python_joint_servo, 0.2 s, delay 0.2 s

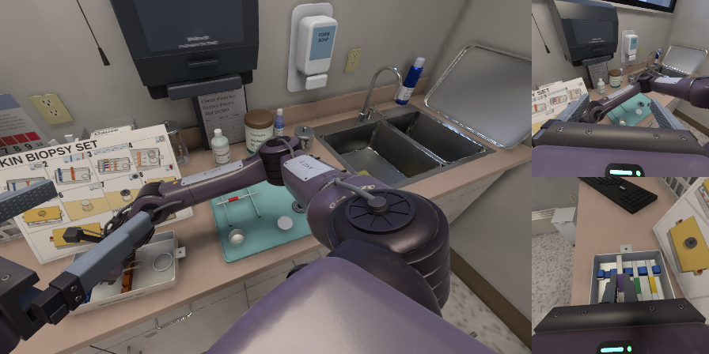R joints 63 36 -83 93 -33 -16 -107, 574 20 59, 42 58 -70, 81 -58 1, 10. L joints 63 23 -20 145 -84 -13 -64, 329 -64 442, 33 -90 -29, -94 -33 -5, 110. Torso joints 822. Base. Head -53 45. Camera 106 -64 625, 43 -56 -71, -79 -61 0
right.servo_j([1.101, 0.628, -1.453, 1.629, -0.576, -0.272, -1.860])
right.gripper.move(0.010)
left.servo_j([1.092, 0.395, -0.354, 2.522, -1.466, -0.227, -1.124])
left.gripper.move(0.110)
torso.move(0.822)
base.move(0.000, 0.000, 0.000)
head.move(-0.917, 0.788)

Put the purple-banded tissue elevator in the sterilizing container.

right.servo_j([1.083, 0.622, -1.463, 1.610, -0.550, -0.269, -1.880])
right.gripper.move(0.000)
left.servo_j([1.091, 0.395, -0.354, 2.522, -1.465, -0.227, -1.126])
